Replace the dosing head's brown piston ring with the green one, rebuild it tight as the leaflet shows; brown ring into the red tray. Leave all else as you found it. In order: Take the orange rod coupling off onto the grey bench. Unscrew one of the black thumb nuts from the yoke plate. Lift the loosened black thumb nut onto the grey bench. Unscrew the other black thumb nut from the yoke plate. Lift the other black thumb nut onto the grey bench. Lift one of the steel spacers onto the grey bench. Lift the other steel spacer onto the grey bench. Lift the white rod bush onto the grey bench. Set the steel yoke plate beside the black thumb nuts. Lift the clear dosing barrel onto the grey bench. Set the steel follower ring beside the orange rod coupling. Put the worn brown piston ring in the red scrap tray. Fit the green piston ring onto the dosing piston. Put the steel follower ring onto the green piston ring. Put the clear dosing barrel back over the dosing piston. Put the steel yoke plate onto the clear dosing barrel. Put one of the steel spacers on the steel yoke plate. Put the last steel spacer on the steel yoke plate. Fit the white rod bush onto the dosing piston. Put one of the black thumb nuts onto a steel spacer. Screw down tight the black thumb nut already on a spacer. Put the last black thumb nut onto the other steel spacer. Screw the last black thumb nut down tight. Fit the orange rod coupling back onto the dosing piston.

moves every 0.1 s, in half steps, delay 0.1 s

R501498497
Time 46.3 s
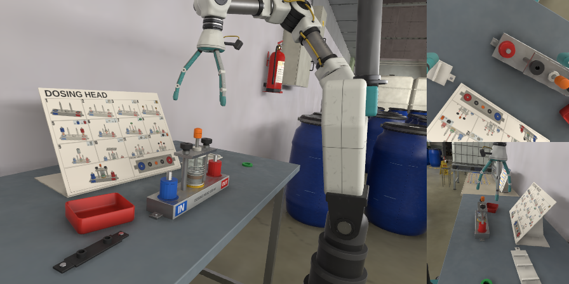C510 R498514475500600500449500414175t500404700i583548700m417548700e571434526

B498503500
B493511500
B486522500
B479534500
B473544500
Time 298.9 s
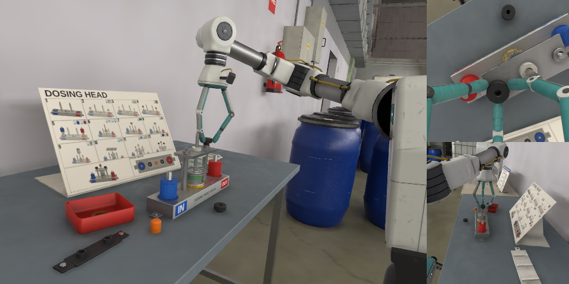C510 R500540454497600495400497498028t500479699i518510699m483510700e576491501

R501498497497642493500i487494496m511492496
R500496496497648493500
R500498496498648495500m510492496e509486500
R500498496498648495500
R500496496498648495500
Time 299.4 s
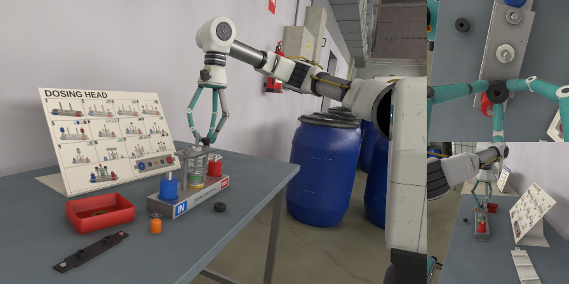C510 R501540454498600496446503584026t500480699i517509699m484509699e577487501

R499498498495650493500e509486500
R499496498495650493500
R499496498495650493500
R498496496497650493500t500511497m514492496
R499498498497650493500t500512496i486493495m516491494e511484500
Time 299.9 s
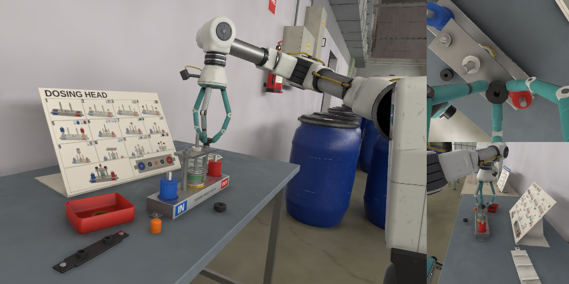C510 R501540454498600495535505594026t500479699i516509699m483509699e578484500

R499496498497650493500t500513496i485492495m518489493
R499496498498650495500i485491495
R499496498498648495500e510480498
R499496498498648495500
R499496498498648495500
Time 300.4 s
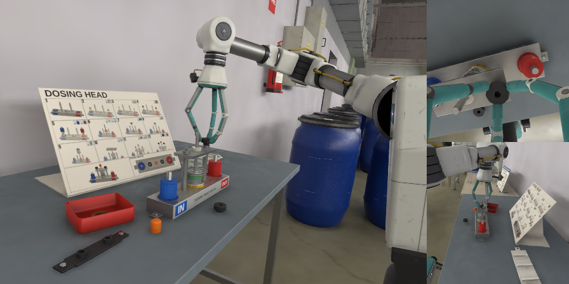C510 R501540454498600496600503508026t500481699i516510698m483510699e579480500

R499498498495650493500
R499496498495650493500e512478497
R499496498495650493500
R499496498497650493500
R501496497497650493500
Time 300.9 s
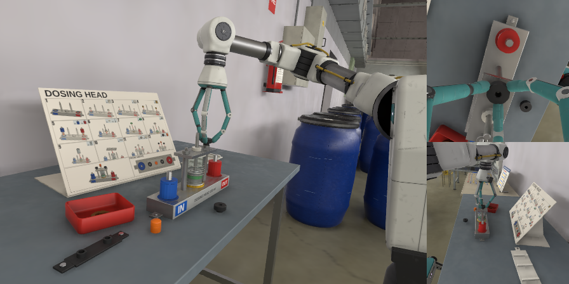C510 R500540454498600495566498425026t500481698i516510699m483510699e580476499

R499496498498650495500
R501496497498648495500e511478495
R501496497498648495500
R501496497497648493500t500511497i482491494m517487493
R501496497495642493500e509474492
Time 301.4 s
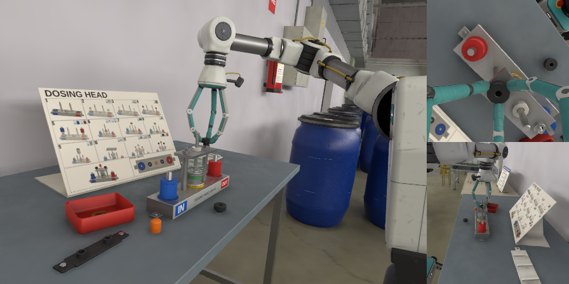C510 R500541454498600496470495405026t500481698i517510699m484510699e581472497

R499496498498604495500
R501496497499560498500
hold
hold
hold
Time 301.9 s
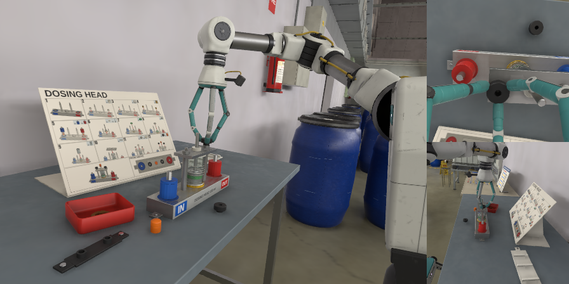C510 R500541454498600496418496443026t500481699i517510699m484510699e582467496

hold
R499494498500498500500t500506498i491496497m508494497
R499492498500488500500t500501500i500500501m500500501
R501490497502448504500t500499500i501500500m499500500
R501486497502402505500t500499500i501501500m499501500
R501488497503364507500t500498500i501501499m498501499
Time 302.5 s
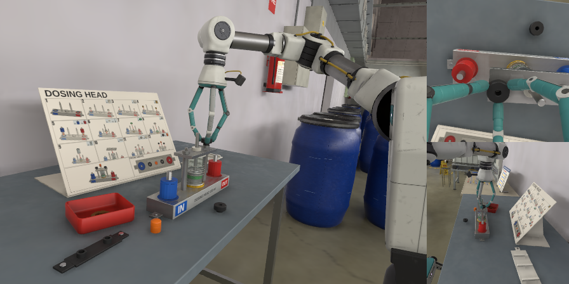C510 R500540454497600495426495433030t500479699i519511700m483510700e582469496

R501494497505346507500t500498499i502501499m498502499
R501498497505342507500t500497500i503501500m496502500e493528510
R501498497505340507500
R501496497505340507500t500498501
R501498497503340507500
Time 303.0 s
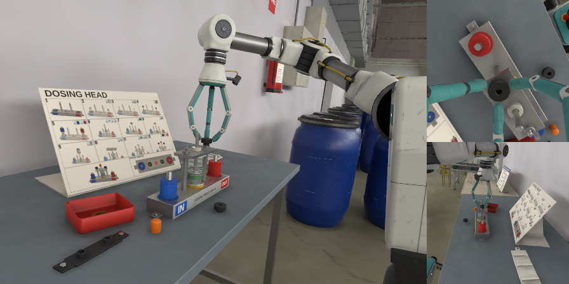C510 R500539454497600495510496401036t500476699i522512699m479512699e581473498

R501498497503340507500e498528510
R501498497503340507500
R500498496506340508500
R500498496506340508500m499500500
R501498497506340508500e499522507
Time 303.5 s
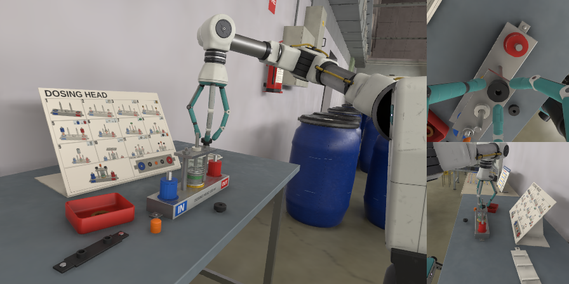C510 R500539454498600495597501475038t500475699i522512700m478513700e579479499

R501498497503340507500
R501496497503340507500
R501498497503340507500
R501498497505340507500e495522504
R501498497506340508500
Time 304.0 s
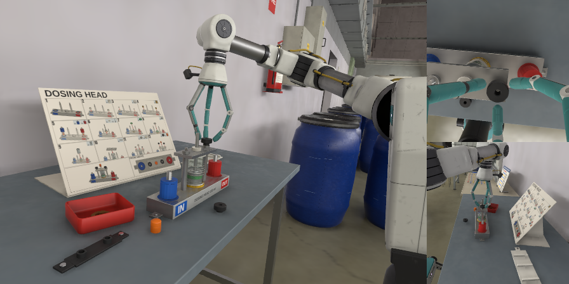C510 R500539454497600495566505575038t500475699i522512700m478513700e578484500

R500498496505338507500
R500498496503338507500e497518503
R501504497503340507500
R501506497503348507500
R501508497502388505500
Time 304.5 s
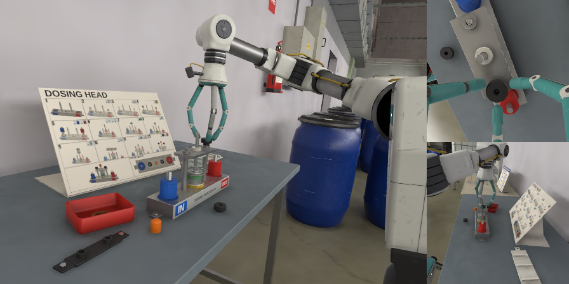C510 R500539454498600495462504592038t500475699i522512700m478513700e577487501

hold
hold
hold
hold
hold
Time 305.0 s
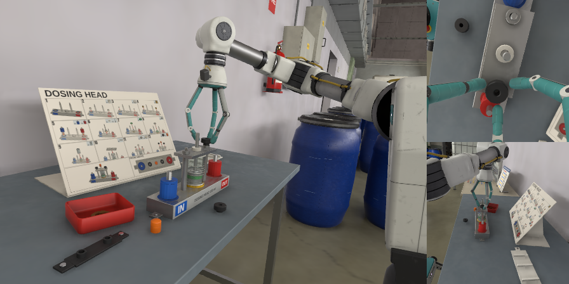C510 R500540454498600495430502572038t500475699i522512700m478513700e576489501

Rt500505500i495498500m505498500
hold
R501498497500502500500t500505500i495498500m505498500
R501498497500504500500t500499500i496497500m504497500
R501498497500506500500i500499500m504497500
R501498497500514500500t500508498i492495497m507495497
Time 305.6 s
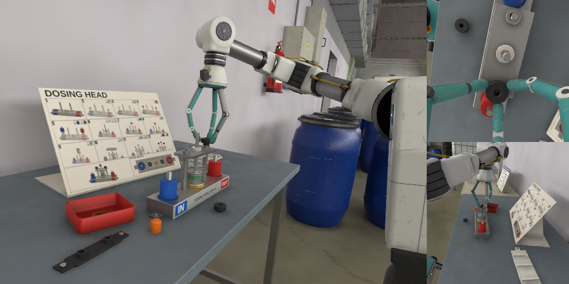C510 R500540454498600495431502572030t500478700i517510700m482511700e576489501

R500498496499546498500t500515496i484491494m515491494
R500498496498586496500i483491494m516491494e506486499
R501496497498616495500m515490494
R501496497498632495500
R501496497498636495500
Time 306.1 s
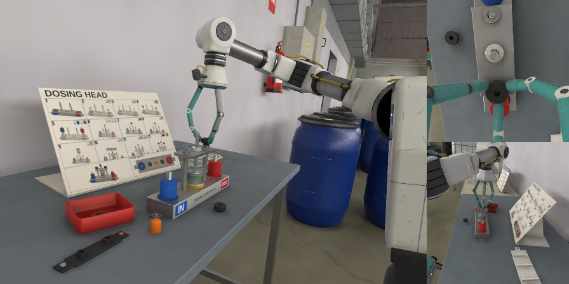C510 R500540454498600495470504595026t500479699i516509699m484510699e577486501

R500496496497638493500
R498496496497638493500
R498496496497638493500i484492494e508482499
R498496496498638495500t500513496i483491494m517489494
R498496496498638495500t500515495i481490493m520488492
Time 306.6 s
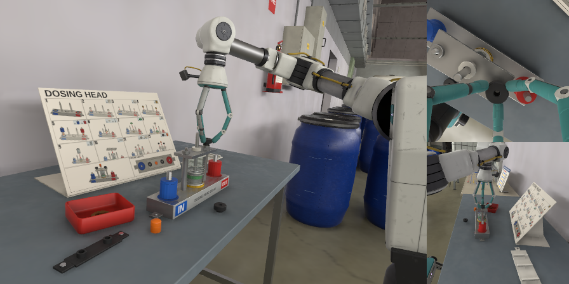C510 R501540454498600495552505585026t500479699i516509699m483510699e578485500

R499496498498638495500t500516495i479488492m523487491
R499496498496638495500t500517494i478487491m524486489
R499496498498638495500m524485490e511484500
R499496498498638495500t500516495
R499496498498638495500i479487491m522486490
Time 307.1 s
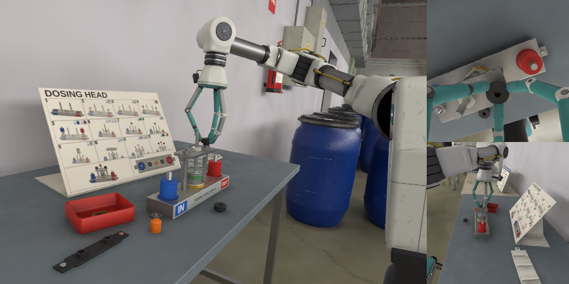C510 R501541454498600495600503507026t500481698i515510699m483511700e579481500

R499496498496638495500
R499496498496638495500m523485489e510482498
R499496498496636495500
R499496498498628495500
R501496497498616495500
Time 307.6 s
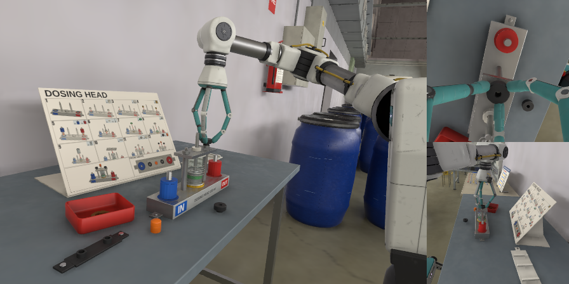C510 R500541454497600495556498418026t500481698i517510699m484512699e580476499

R500496500498602495500i477488491m522484490e505484496
R500494500497592497500
R502494499497586497500
R501496497497584497500i476489491m521483490
R501496497498582496500
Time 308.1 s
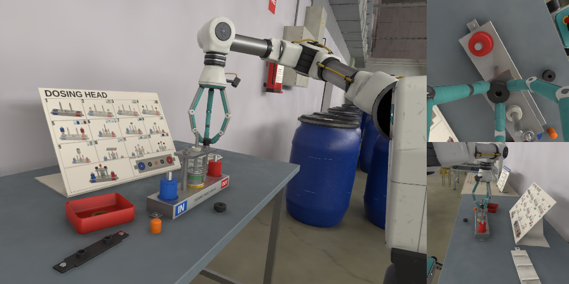C510 R500541454498600495497495400026t500481698i517510699m485512699e581473498

R501496497498580496500i475491491m520482490
R501494497499566498500
R501494497499550498500
R501494497499536498500i473493491m519481491e505490498
R501496497499530498500
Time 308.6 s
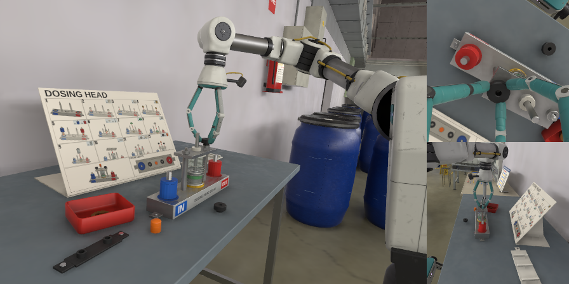C510 R500541454498600496450495414025t500481698i518508699m487513699e581472497

R501498497500494500500i472495490m517480490
R501498497501484502500
Ri471496490m517479490
hold
hold
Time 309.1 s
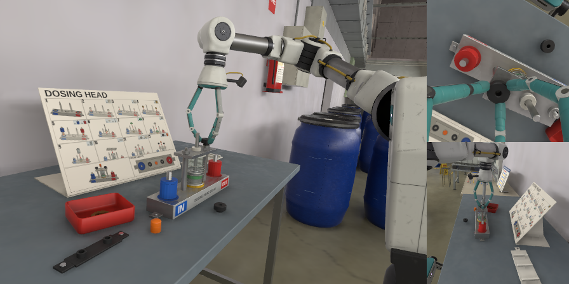C510 R500541454498600495448495415025t500481698i517510699m486512699e581471497

Rt500509498i483496495m511488495
R501496497502500499500t500501499i497499499m502498499
Rt500499500i501500500m499500500
R500494496t500498500i501501500m499500500
R500482496502502499500t500498500i501501500m498500500
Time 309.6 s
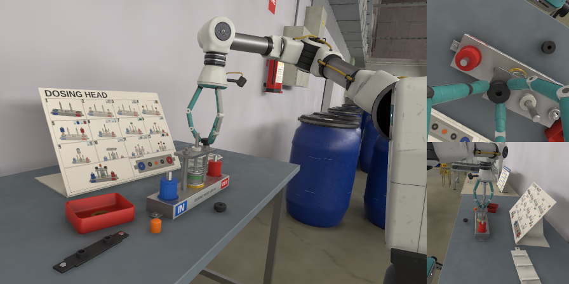C510 R500541454498600496449496414029t500480698i519510700m484513699e581471497

R500464496t500498500i501502500m498501500
R501432493502498499500t500494501i505503500m493503500
R505412482503488501500m493502500
R520430445504456500500t500495501m495500500
R533474407504422500500i501501500m498499500
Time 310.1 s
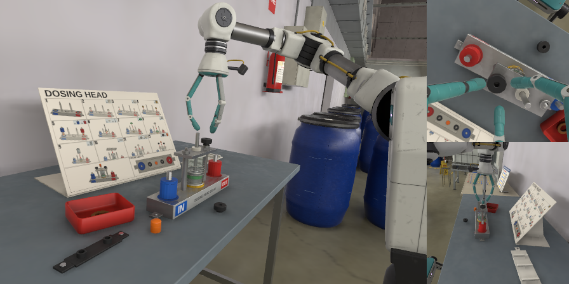C510 R501529452498600497454497411043t500473699i524514700m476515700e581466495

R539538389504408500500
R535590395502410499500
R531622408502420499500
R530636415502426499500
R530636419502432499500
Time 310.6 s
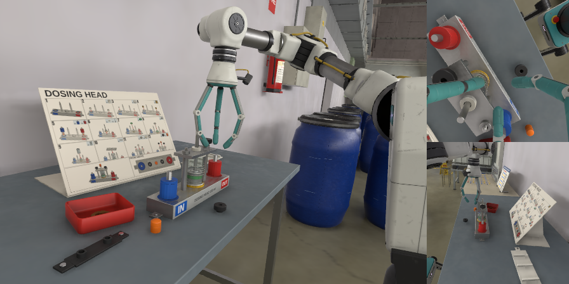C510 R507542434499600499507499400043t500472700i524514700m476514700e575470494

R528632424502436499500e448556497
R522612440500452500500e458548494
R515588460500468500500
R508554479500484500500
hold
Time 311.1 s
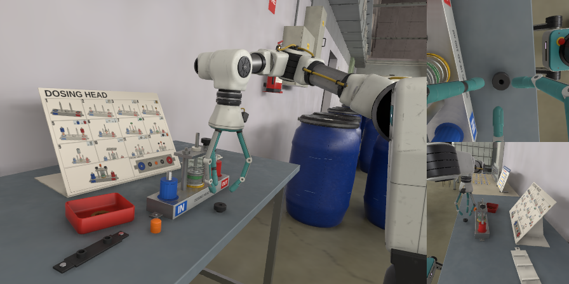C510 R512566422500600500542500409043t500472700i524514700m476514700e564481492

R502508495
hold
hold
hold
R501510497
R502524499
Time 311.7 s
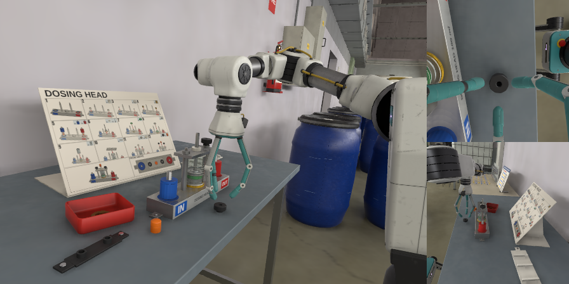C510 R512568421500600500543500410043t500472700i524514700m476514700e563481492

R502538499500498500500
R502542499
R502536499
R501528497
hold
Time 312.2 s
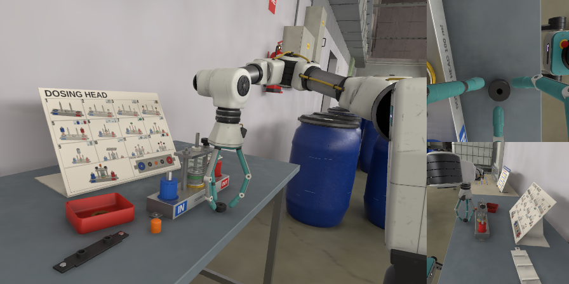C510 R512575422500600500544500410043t500472700i524514700m476514700e563485493

hold
R501500497
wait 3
Rt500503500i497498500m502498500
Rt500505500i495497500m504497500
Rt500505500m504497500
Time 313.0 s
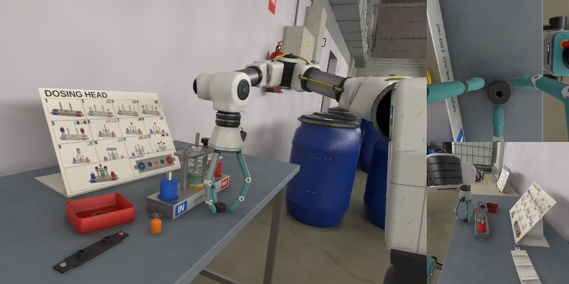C510 R512576422500600500544500410042t500473700i524514700m476514700e562486493

Rt500505500i495497500m504498500
Rt500505500i495497500m504498500
Rt500505500i495497500m504498500
Rt500501500i499499500m501500500
Rt500506498i492496497m507496498
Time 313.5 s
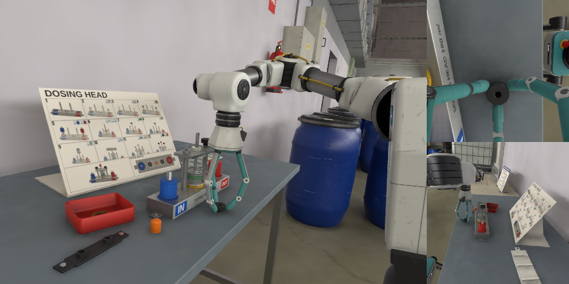C510 R512576422500600500544500410028t500480700i518510700m481511700e562486493

Rt500511496i486492494m514492495
Rt500514495i481489493m518489493
R501494497i483489493
R501474497m518490493
R499444498500496500500
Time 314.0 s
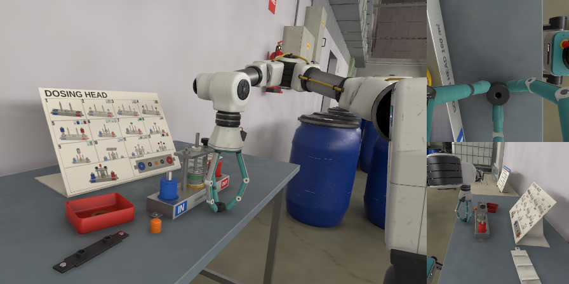C510 R512576422500600500544500410026t500482699i516510699m482510699e562486493

R496408500500474500500
R492384501500446500500t500508498i488492496m512493496
R484384503502410499500e512464497
R478398505502384499500e506472493
R476420506502368499500t500509497i487492495m513493495
